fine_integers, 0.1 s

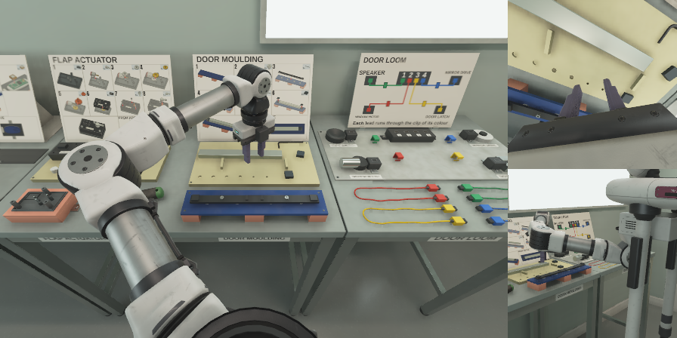R 768 2 67, -1 0 -100, 61 -79 -1, 41. Base. Head 0 44. Camera 252 0 507, 72 0 -69, 0 -100 0
76772,213,6672,-29691,-10116,174,4075,0,0,0,46,7682

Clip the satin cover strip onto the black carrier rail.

80380,2444,6662,-26827,-16325,184,4075,-18,16,4,37,7679
